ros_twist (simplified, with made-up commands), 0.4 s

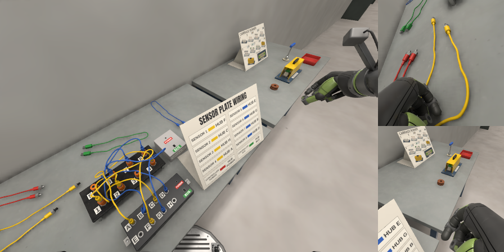R 466 -356 342, 30 36 -88, 77 -64 0, 11, tips 18 29 107, 17 66 108, 7 44 74, -10 40 66, -21 39 59. L 93 692 -6, 0 0 -100, -88 48 0, 7, tips 17 -31 105, 18 -62 106, 6 -43 73, -10 -40 65, -22 -39 59. Base. Head 0 48. Camera 99 0 619, 67 0 -74, 0 -100 0

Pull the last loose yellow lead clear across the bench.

right_twist: {linear: {x: 0.000, y: 0.003, z: 0.001}, angular: {x: 0.00, y: 0.00, z: 0.00}}
right_gripper: {position: 0.011}
right_thumb: {thumb_x: 0.000, thumb_y: 0.000, thumb_z: 0.000}
right_index: {index_x: 0.000, index_y: 0.000, index_z: 0.000}
right_middle: {middle_x: 0.000, middle_y: 0.000, middle_z: 0.000}
right_ring: {ring_x: 0.000, ring_y: 0.000, ring_z: 0.000}
right_little: {little_x: 0.000, little_y: 0.000, little_z: 0.000}
left_twist: {linear: {x: 0.001, y: 0.002, z: 0.005}, angular: {x: 0.00, y: 0.00, z: 0.00}}
left_gripper: {position: 0.000}
left_thumb: {thumb_x: 0.002, thumb_y: -0.009, thumb_z: -0.002}
left_index: {index_x: 0.002, index_y: 0.005, index_z: -0.002}
left_middle: {middle_x: 0.000, middle_y: 0.000, middle_z: -0.010}
left_ring: {ring_x: 0.000, ring_y: 0.000, ring_z: -0.007}
left_little: {little_x: 0.001, little_y: 0.000, little_z: -0.007}
cmd_vel: {linear: {x: 0.000, y: 0.000}, angular: {z: 0.000}}
head: {pan: 0.00, tilt: 0.00}
